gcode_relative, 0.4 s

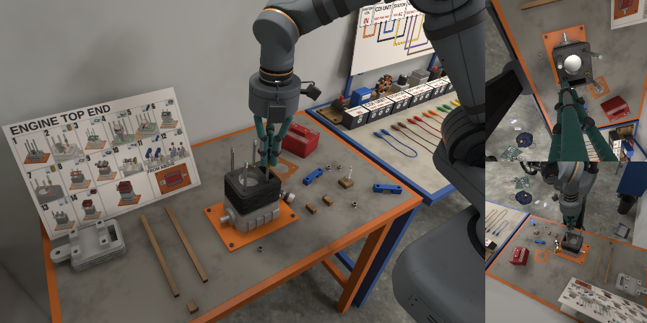R 482 201 220, -1 -1 -100, 86 50 -1, 10. Base. Camera 34 542 684, 65 -39 -65, -50 -87 2

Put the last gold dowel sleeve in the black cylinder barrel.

G91 G1 X0.2 Y-0.4 Z-40.7 A-0.2 B0.1 C0.0 S0.2
